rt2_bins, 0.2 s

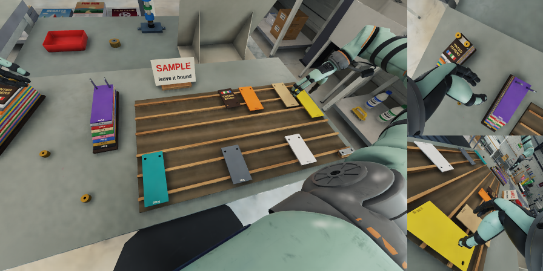R 379 -600 55, 0 1 -100, 18 98 1, 65, tips 12 0 104, 18 78 105, 3 79 105. L 623 216 148, -22 -69 -69, -36 -60 72, 30, tips 13 -18 104, 20 -60 106, 5 -61 105. Base. Head -26 49. Camera 171 -36 425, 42 -28 -86, -42 -90 9

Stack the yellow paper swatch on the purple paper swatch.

0 120 108 121 128 128 128 49 128 128 128 128 128 128 128 128 128 128 128 128 128 128 128 160 128 128 128 128 128 128 128 128 128 128 128 128 128 128
